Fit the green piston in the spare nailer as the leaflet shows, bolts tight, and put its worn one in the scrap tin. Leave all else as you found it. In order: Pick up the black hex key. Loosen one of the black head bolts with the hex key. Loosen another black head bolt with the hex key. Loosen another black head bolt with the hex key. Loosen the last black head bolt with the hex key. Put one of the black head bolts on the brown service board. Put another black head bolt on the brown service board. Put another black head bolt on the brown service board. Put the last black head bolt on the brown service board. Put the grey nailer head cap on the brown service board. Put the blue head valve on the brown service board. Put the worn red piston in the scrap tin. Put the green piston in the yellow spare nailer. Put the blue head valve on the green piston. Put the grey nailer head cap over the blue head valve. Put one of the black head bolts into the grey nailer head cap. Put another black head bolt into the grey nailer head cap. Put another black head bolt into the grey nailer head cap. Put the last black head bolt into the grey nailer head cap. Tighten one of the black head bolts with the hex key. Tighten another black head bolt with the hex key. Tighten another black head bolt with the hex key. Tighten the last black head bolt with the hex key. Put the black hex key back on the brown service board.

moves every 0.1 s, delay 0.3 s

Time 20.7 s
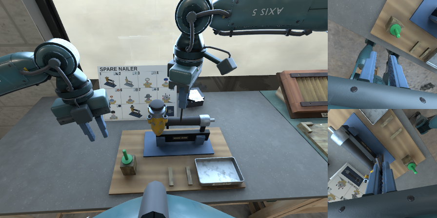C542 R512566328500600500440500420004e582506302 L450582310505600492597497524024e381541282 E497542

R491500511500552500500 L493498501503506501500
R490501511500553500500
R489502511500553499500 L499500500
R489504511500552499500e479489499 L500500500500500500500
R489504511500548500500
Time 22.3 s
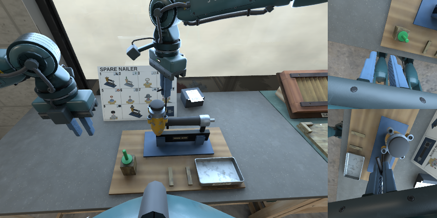C542 R501567340500600500446500584004e563496301 L444581311500600500600500505024e378540278 E497542

R500515501
R500510499
R500505500
R500504500
R500506500
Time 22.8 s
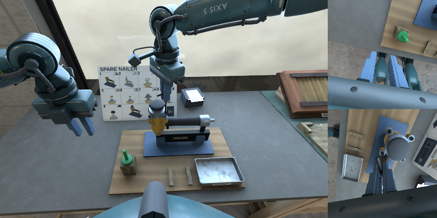C542 R501573341500600500447500585004e562499303 L444581311500600500600500505024e378540278 E497542

hold
hold
hold
R501502500500478500500
R501502500500456500500
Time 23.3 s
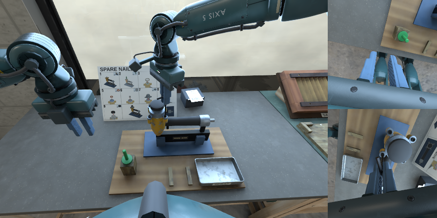C542 R500575341500600501447499585004e562500303 L444581311500600500600500505024e378540278 E497542

R501501499500447500500
R501501499500447500500
R501501500499447500500e504511505
R501501500499447500500
R501501500500446500500
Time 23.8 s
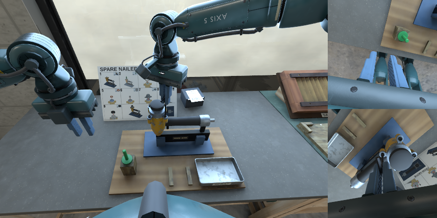C542 R501575341500600501408500539004e565503305 L444581311500600500600500505024e378540278 E497542

R501501500500446501500
R501501501499447501500
R501501501499447500500e503509503
R501501500500447500500
R501501500500447500500
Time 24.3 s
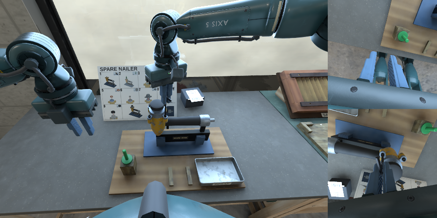C542 R501575341500600500417500444004e567509308 L444580311500600500600500505024e378540278 E497542

R501501500500446500500
R501501500500447500500
R501501500500447500500e501508503
R501501501499447500500
R501501501499447500500
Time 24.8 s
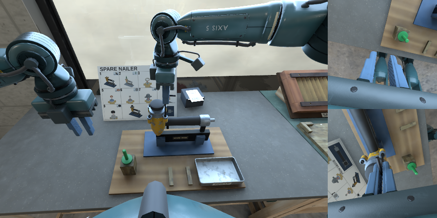C542 R501575341500600501511501401004e569515310 L444580311500600500600500505024e378540278 E497542

R500501501500447500500e500506502
R500501501500448500500
R500501501500448500500
R500501501500447500500
R500501500501447500500
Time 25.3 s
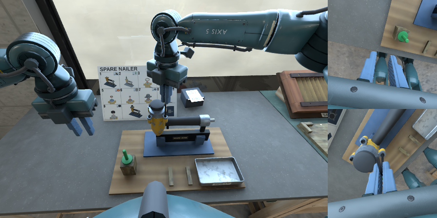C542 R501575342500600500584500446004e570519311 L444581311500600500600500505024e378540278 E497542

R501501500501447501500e501504501
R500501500500451500500
R500497500500469500500
R501494500500492500500
R501493501500521500500
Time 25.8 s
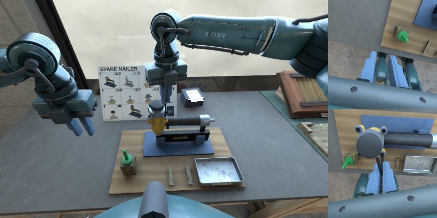C542 R500575342500600500588500547004e570522312 L444581311500600500600500505024e378540278 E497542

R500497500500543499500
R500500500500553499500
R501500500500554500500e500491498
R500499500500554500500
R500500499500554500500
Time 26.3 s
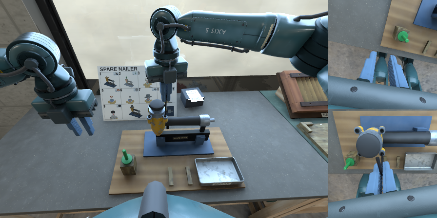C542 R501573342501600500600499506004e569521312 L444580311500600500600500505024e378540278 E497542

R501500500500554500500
R501500500500555500500
R500500499500555499500e498491497
R499500499500555499500
R500500499500554500500
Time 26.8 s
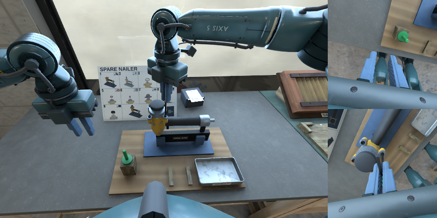C542 R501573342500600500566500425004e570517311 L444581311500600500600500505024e378540278 E497542

R500500499500554500500e498489496
R500500499500554500500
R500499500500554500500
R500500500500554500500
R499500500499555499500
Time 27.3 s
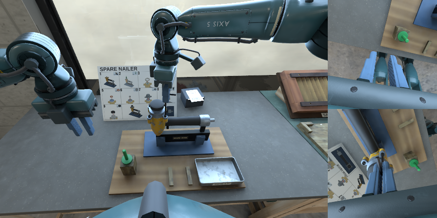C542 R501573341500600500461500408004e568511308 L444580311500600500600500505024e378540278 E497542

R499500500499555499500e494487495
R499500500500554499500
R499500500500554499500
R500500499500554500500
R500500500500555500500
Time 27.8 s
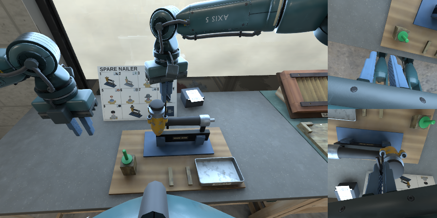C542 R501573341500600500401500484004e566506306 L444581311500600500600500505024e378540278 E497542

R499500500500555499500
R499500500500554499500e490486492
R499500500500554499500
R501500500500555500500
R501500501500551500500
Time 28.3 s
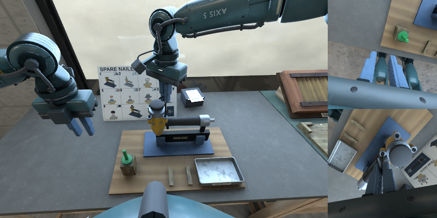C542 R500573341500600500427500569004e563501304 L444581311500600500600500505024e378540278 E497542

R500501500500532500500
R500502500
R500504500500502500500
R500506500
hold
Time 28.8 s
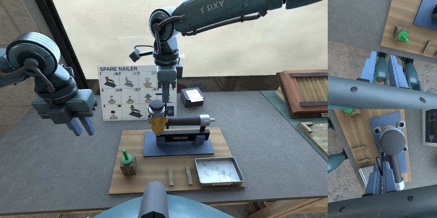C542 R500573341500600500498500600004e559495300 L444580311500600500600500505024e378540278 E497542

R500502500
hold
hold
R500502500499478500500
R500502500499455500500
R501501499500446501500
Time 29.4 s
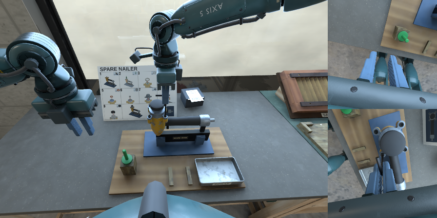C542 R500575341500600501498499600004e559495301 L444580311500600500600500505024e378540278 E497542

R501501499500445501500
R500501499500445500500e507511506
R501501499500445500500
R501501500499446501500
R501501500499446501500
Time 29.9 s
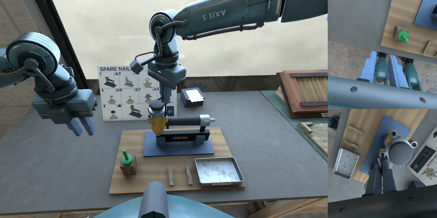C542 R500575341500600500426500567004e563500304 L444580311500600500600500505024e378540278 E497542

R501501500500446500500
R501501500500446500500e505510504
R501501501499445501500
R501501501499446501500
R501501500500446500500
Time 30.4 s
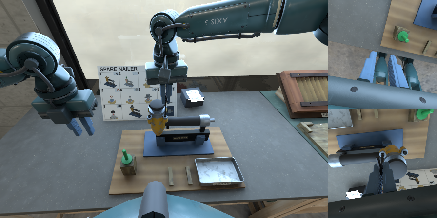C542 R501575341500600501404500473004e566507307 L444581311500600500600500505024e378540278 E497542

R500501500500446500500e503507502
R501501500500446500500
R501501500500446500500
R501501500500446501500
R500501501499446500500
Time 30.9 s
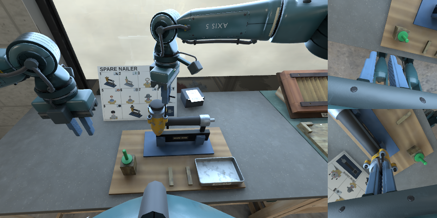C542 R501575341500600500482500402004e568513309 L444581311500600500600500505024e378540278 E497542

R501501500500447500500e499507503
R500501501500446500500
R500501501500446500500
R500501501500446500500
R500501500500446500500
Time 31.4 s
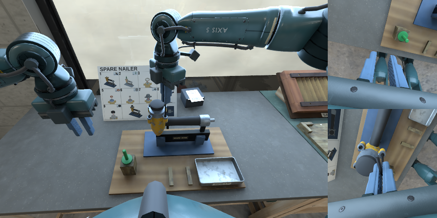C542 R501575342500600500573500432004e570518311 L444581311500600500600500505024e378540278 E497542

R500501500500446500500e500505501
R500501500500446500500
R500501500500450500500
R500497500500468500500
R501494500500492500500
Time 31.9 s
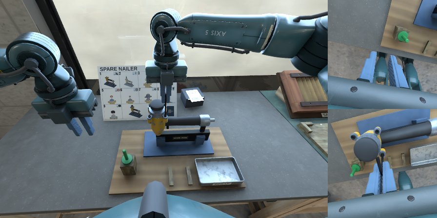C542 R500574342500600500599500515004e570521312 L444580311500600500600500505024e378540278 E497542

R501494500500521500500
R500497500500543499500e499491498
R500499501500553499500
R500499501500554500500
R500500500500554500500
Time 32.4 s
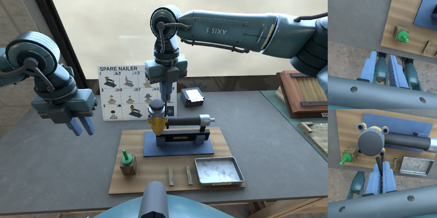C542 R501573342500600500598500521004e569521312 L444580311500600500600500505024e378540278 E497542

R501500499500554500500e500491497
R501500499500555500500
R501500499500555500500
R500500499500554499500
R499500499500554499500
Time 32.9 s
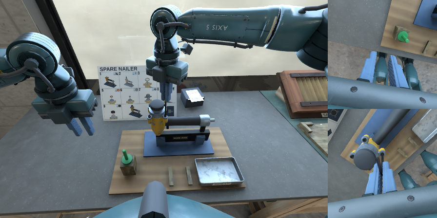C542 R501573342500600500569500428004e569516310 L444580311500600500600500505024e378540278 E497542

R500500500500555500500e498488496
R500500500500555500500
R500500499500555500500
R500500499500554500500
R499500499500554499500
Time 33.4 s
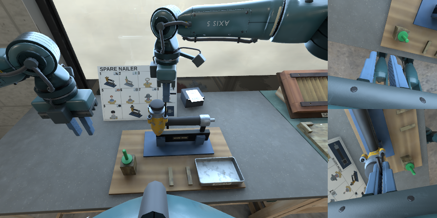C542 R501573341500600500475500403004e568511309 L444580311500600500600500505024e378540278 E497542

R499500500499555499500
R500499500500555500500e495487495
R501500500500554500500
R499500500500554499500
R498500500500555499500
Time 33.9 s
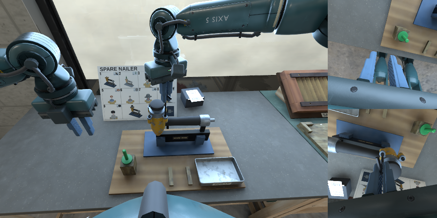C542 R501573341500600500408500461004e567508307 L444580311500600500600500505024e378540278 E497542

R499500500500555499500
R500500500500554500500e492487493
R500500501500554500500
R500500500500554500500
R499500501499554499500
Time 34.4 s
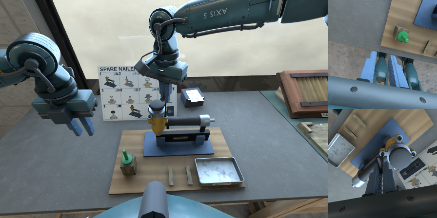C542 R500573341500600500418500557004e564501304 L444581311500600500600500505024e378540278 E497542

R500500501499551499500
R500501501500533500500
R501502500
R500504500
R500506500
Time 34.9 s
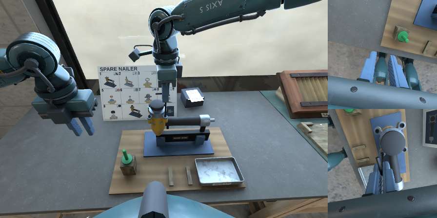C542 R500573342500600500500500600004e559495300 L444581311500600500600500505024e378540278 E497542

hold
hold
R500502500500478500500
R500502499500455500500
R500501499500446500500
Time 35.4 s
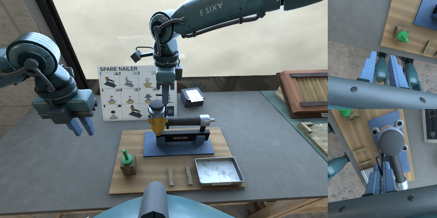C542 R500575342500600500504500600004e558495301 L444581311500600500600500505024e378540278 E497542

R501501499500445501500e509511506
R501501499500444501500
R501501500500445501500
R501501500500445500500
R501501500500445500500
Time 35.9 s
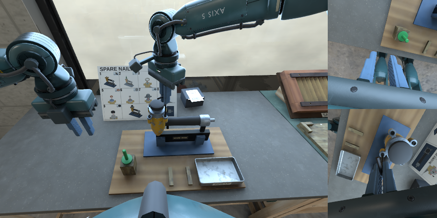C542 R500574341500600500429500571004e562499303 L444580311500600500600500505024e378540278 E497542

R501501500500445500500
R501501501499445501500e505510505
R501501501499445501500
R501501500500445500500
R501501499501446500500
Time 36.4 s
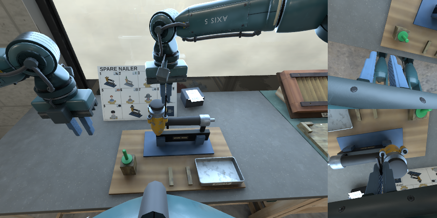C542 R501574341500600500403500477004e566506306 L444580311500600500600500505024e378540278 E497542

R501501500500446501500
R501501501499446500500
R501501501499446500500e501509503
R501501500500446500500
R500501500500445500500
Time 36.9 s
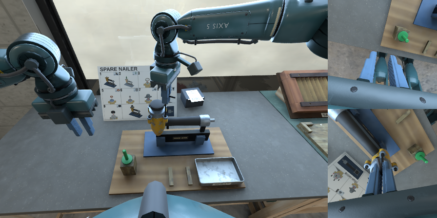C542 R501575341500600500468500405004e569512309 L444581311500600500600500505024e378540278 E497542

R500501500500446500500
R500501500500446500500e499507503
R500501500500446500500
R500501500500445500500
R500501501499445500500
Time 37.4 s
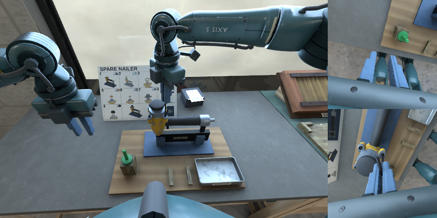C542 R501574342500600500563500423004e569517310 L444580311500600500600500505024e378540278 E497542

R500501501499446500500e501506501
R500501500500446500500
R500501500501449500500
R500497500500468500500
R501494500500493500500
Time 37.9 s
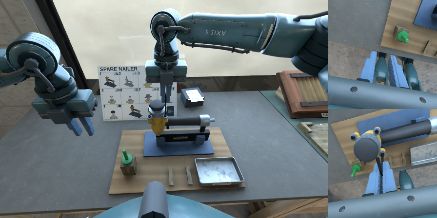C542 R500574342500600500597500523004e570521312 L444581311500600500600500505024e378540278 E497542

R501494500500521500500
R500497500500543499500
R500499500500553499500e498491498
R500500500500554500500
R500500500500554500500
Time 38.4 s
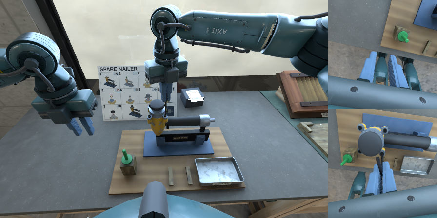C542 R501573342500600500598500519004e569521312 L444580311500600500600500505024e378540278 E497542

R501500500500554500500
R501500499500555500500e500490497
R501500499500555500500
R500499500500554499500
R500500499500554500500
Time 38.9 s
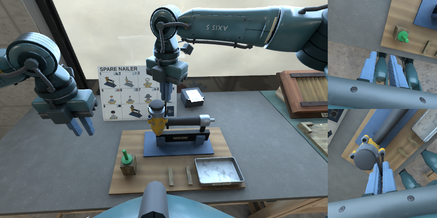C542 R501573341500600500568500427004e569516310 L444581311500600500600500505024e378540278 E497542

R500500499500555500500e498489496
R500500500499555500500
R499499500500554499500
R499500500500554499500
R500500499500554500500
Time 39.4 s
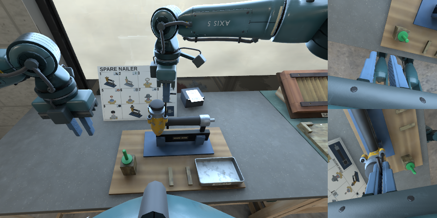C542 R501573341500600500483500401004e569512309 L444581311500600500600500505024e378540278 E497542

R501500499500554500500e496488495
R499500499500555499500
R498500500500555499500
R500500500500554500500
R501500501500555500500
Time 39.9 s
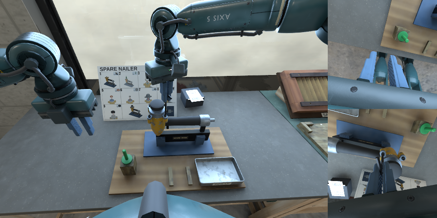C542 R501572341500600500408500462004e567507307 L444580311500600500600500505024e378540278 E497542

R500500501499555499500e491487494
R498500500500554499500
R498500500500554499500
R500500500500555500500
R501500501500555500500
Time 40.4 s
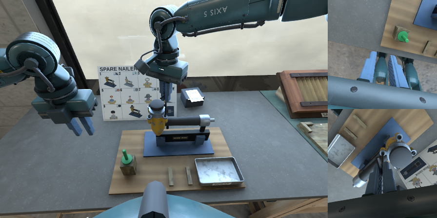C542 R501573341500600500419500559004e563501304 L444580311500600500600500505024e378540278 E497542

R500500500500550499500
R500501500500532500500
R500502500500512500500
R500505500
R500506500
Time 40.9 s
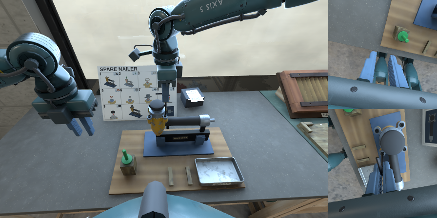C542 R500573342500600500504500600004e558494300 L444581311500600500600500505024e378540278 E497542

R500504500500500500500
R501502500
hold
hold
R500502499500476500500
